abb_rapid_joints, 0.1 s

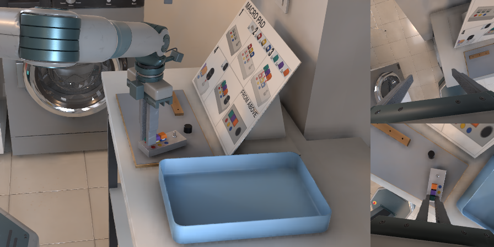R joints 104 38 -118 101 -82 69 30, 614 -224 50, 0 0 -100, 49 -87 0, 17. L joints 103 41 -90 79 98 -100 39, 690 311 231, 0 0 -100, 0 -100 0, 128. Torso joints 637. Camera 539 -1495 868, 11 85 -52, 99 -10 5
T_ROB_R: MoveAbsJ [104.3,38.0,-117.9,101.3,-82.4,69.4,29.7], vmax, fine, tool0;
T_ROB_R: g_MoveTo 17.0;
T_ROB_L: MoveAbsJ [103.1,40.7,-90.3,79.1,98.1,-99.8,39.0], vmax, fine, tool0;
T_ROB_L: g_MoveTo 128.0;
Set_torso [636.8];

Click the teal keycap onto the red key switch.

T_ROB_R: MoveAbsJ [104.4,38.0,-117.8,101.4,-82.3,69.4,29.6], vmax, fine, tool0;
T_ROB_R: g_MoveTo 10.0;
